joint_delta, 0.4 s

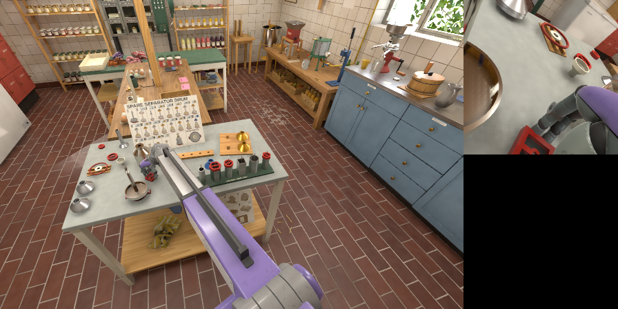R joints 1 80 274 26 -51 -45, 878 58 17, 0 0 -100, 84 54 0, 41, tips 15 17 122, 24 73 123, 6 73 123, -8 31 77, -18 32 69. Torso joints 686. Base. Camera 26 123 833, 61 -43 -67, -57 -82 0

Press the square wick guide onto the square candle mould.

R501509498497492504484t503532491i498485497m499485495r500499495l502498493 B500500500
